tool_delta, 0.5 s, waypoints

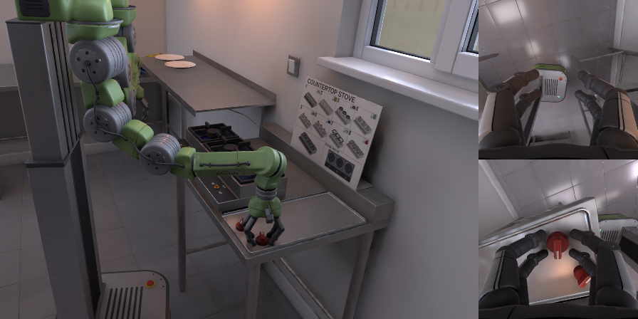R 103 710 947, 0 100 0, -99 0 -12, 36, tips 19 -26 147, 18 26 147, -18 26 147, -18 -26 147. L -444 608 1667, 0 100 0, 98 0 21, 60, tips 18 38 147, 18 -38 146, -18 -38 146, -18 38 146. Base. Camera 728, 2 43 90, 100 -5 0

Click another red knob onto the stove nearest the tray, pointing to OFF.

R500500500500500500484t500509500i500491500m500491500r500509500 L500500500500500500501t500500500i500499501m500499501r500501501 B500500500
